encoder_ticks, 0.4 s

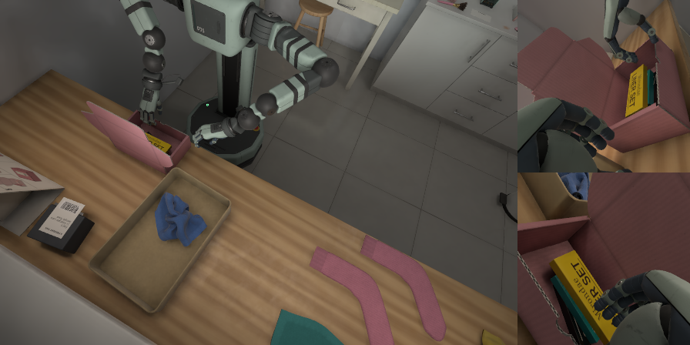R joints 133 0 43 112 37 11 6, 496 -12 845, 0 0 -100, 99 17 0, 39, tips 12 13 104, 18 64 105, 3 65 105, -10 66 103. L joints 108 70 65 109 26 -17 -99, 505 205 866, 17 -25 -95, -51 80 -31, 32, tips 12 -17 104, 18 -62 105, 3 -62 105, -10 -62 103. Torso joints 624. Base. Camera 920 528 1664, -45 -11 -89, -44 89 11
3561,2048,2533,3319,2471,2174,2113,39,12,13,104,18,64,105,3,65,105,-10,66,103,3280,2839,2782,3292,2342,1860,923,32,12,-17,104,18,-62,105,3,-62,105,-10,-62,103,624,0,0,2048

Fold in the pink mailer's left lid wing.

3545,2122,2487,3292,2329,2151,1863,26,13,21,103,18,59,105,3,58,105,-10,58,103,3124,2836,2790,3186,2034,1796,912,23,12,-18,105,18,-61,105,3,-60,105,-10,-61,103,624,0,0,2048
